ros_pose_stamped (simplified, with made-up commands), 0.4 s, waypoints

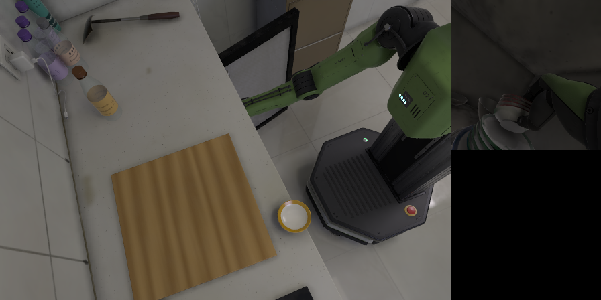R 698 -376 177, 78 -12 -61, 60 -9 79, 17, tips 14 23 124, 23 55 125, 6 57 126, -11 43 56. Base. Camera 631 269 1254, -4 -43 -90, -93 34 -11
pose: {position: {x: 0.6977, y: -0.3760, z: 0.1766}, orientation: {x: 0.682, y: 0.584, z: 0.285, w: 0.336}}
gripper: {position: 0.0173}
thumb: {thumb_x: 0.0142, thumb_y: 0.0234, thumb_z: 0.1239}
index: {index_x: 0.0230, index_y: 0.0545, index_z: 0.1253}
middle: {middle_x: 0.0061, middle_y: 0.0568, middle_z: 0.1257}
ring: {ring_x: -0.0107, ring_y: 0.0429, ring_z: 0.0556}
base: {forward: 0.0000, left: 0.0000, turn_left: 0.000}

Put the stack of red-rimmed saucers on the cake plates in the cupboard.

pose: {position: {x: 0.6813, y: -0.3740, z: 0.1437}, orientation: {x: 0.681, y: 0.584, z: 0.286, w: 0.336}}
gripper: {position: 0.0009}
thumb: {thumb_x: 0.0156, thumb_y: 0.0356, thumb_z: 0.1213}
index: {index_x: 0.0223, index_y: 0.0471, index_z: 0.1230}
middle: {middle_x: 0.0058, middle_y: 0.0512, middle_z: 0.1234}
ring: {ring_x: -0.0108, ring_y: 0.0430, ring_z: 0.0556}
base: {forward: -0.0001, left: 0.0000, turn_left: 0.000}
